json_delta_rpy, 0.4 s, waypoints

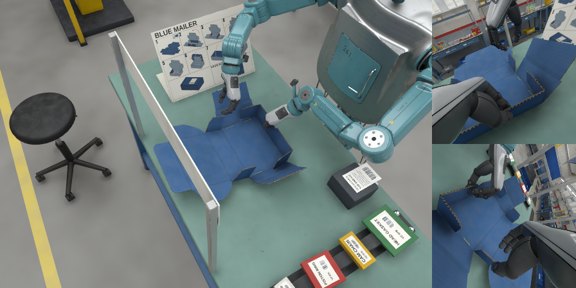R 571 -158 141, 35 -20 -91, 13 98 -17, 31, tips 15 24 124, 21 70 126, 4 70 125. L 420 -53 59, -7 -34 -94, -100 0 7, 0, tips 14 -37 124, 21 -48 125, 4 -52 124. Base. Camera 1007 574 1135, -27 -49 -83, -88 48 0

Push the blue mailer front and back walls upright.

{"right": {"position": {"x": 0.8, "y": -0.5, "z": -1.8}, "rotation": {"roll": 0.2, "pitch": 0.5, "yaw": 0.0}, "grip": 0.28, "thumb": {"thumb_x": 0.0, "thumb_y": 4.0, "thumb_z": 0.0}, "index": {"index_x": 0.0, "index_y": -4.0, "index_z": 0.0}, "middle": {"middle_x": 0.0, "middle_y": -3.0, "middle_z": 0.0}}, "left": {"position": {"x": -2.1, "y": 0.2, "z": -6.7}, "rotation": {"roll": 0.2, "pitch": 0.6, "yaw": 0.0}, "thumb": {"thumb_x": 4.9, "thumb_y": -31.2, "thumb_z": -15.2}, "index": {"index_x": -2.0, "index_y": 20.9, "index_z": -11.0}, "middle": {"middle_x": 0.5, "middle_y": 6.7, "middle_z": -4.0}}, "base": {"forward": 0.2, "left": 0.0, "turn_left": 0.0}}
